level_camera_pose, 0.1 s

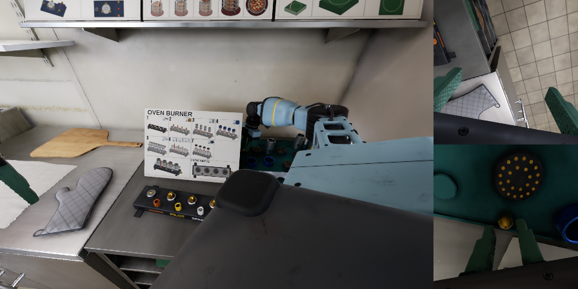R 149 495 657, -16 99 -7, 42 0 -91, 28. L -315 198 95, 0 100 0, -57 0 -82, 110. Base. Head -55 36. Camera 538, 0 59 81, 100 0 0
R537624414484599493542500409028 L421549274500600500443500418110 B500500500 E500500

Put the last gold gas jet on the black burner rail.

R537626414484599493543500409028 E501500
